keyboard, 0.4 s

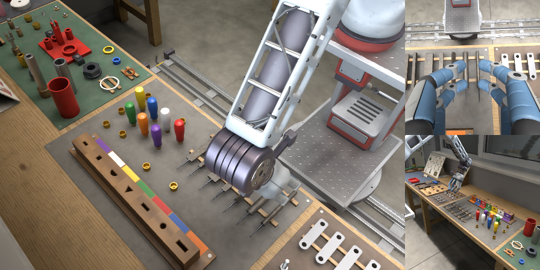R 154 635 392, 40 84 38, 68 0 -73, 18, tips 18 -17 147, 18 17 147, -18 17 147, -18 -17 147. Camera 786, 0 78 63, 100 0 0

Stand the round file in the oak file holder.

> f37 s12 i2 l3
